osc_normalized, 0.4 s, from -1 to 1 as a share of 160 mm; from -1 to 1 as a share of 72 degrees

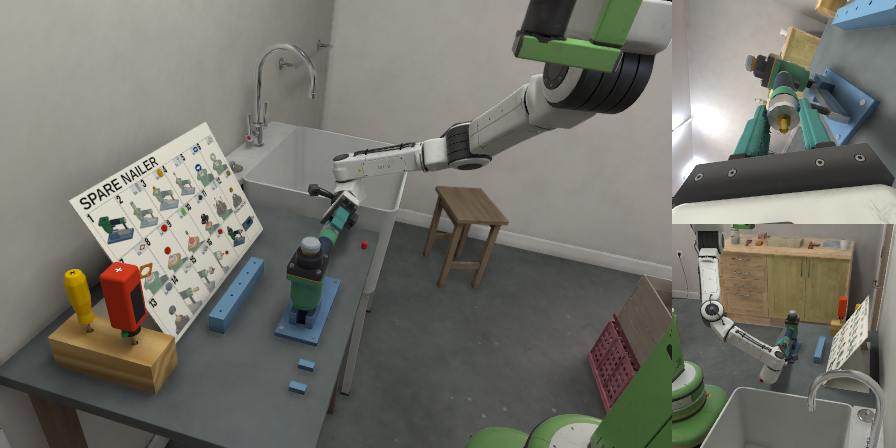R 710 -88 122, -6 100 -1, 49 2 -87, 38. Base. Camera 515 729 657, 19 -83 -52, -95 -29 11

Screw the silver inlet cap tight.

[0.002, -0.002, 0.002, -0.015, 0.407, -0.002, -0.14, 0.000, 0.000, 0.000]
